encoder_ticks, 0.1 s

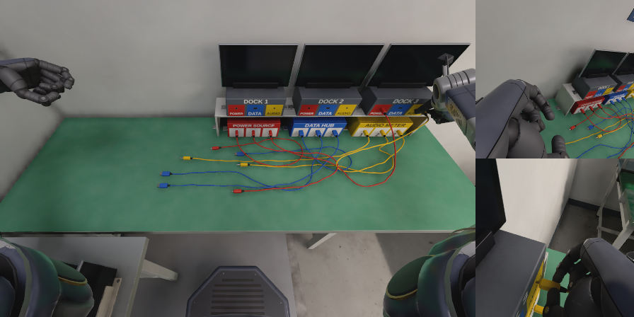R joints 54 85 -92 36 54 -54 96, 637 -652 947, 46 0 -89, -2 -100 -1, 1, tips 18 36 106, 18 58 108, 6 45 63, -10 43 56, -22 42 51. L joints 66 72 -35 61 107 -103 9, 478 385 1140, -16 -81 -56, -98 19 0, 12, tips 18 -28 107, 17 -66 108, 6 -43 74, -10 -40 66, -21 -39 59. Torso joints 556. Base. Head 0 54. Camera 105 0 1408, 59 0 -81, 0 -100 0
2664,3018,1002,2457,2661,1430,3136,1,18,36,106,18,58,108,6,45,63,-10,43,56,-22,42,51,2804,2869,1654,2747,3262,876,2145,12,18,-28,107,17,-66,108,6,-43,74,-10,-40,66,-21,-39,59,556,0,0,2048,2049,2662

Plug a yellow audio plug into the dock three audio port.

2638,3017,1006,2424,2665,1433,3129,0,20,57,92,23,36,92,6,44,63,-10,43,56,-22,42,51,2803,2870,1653,2745,3261,876,2144,12,18,-28,107,18,-66,108,6,-44,74,-10,-40,66,-21,-40,59,556,0,0,2048,2047,2661
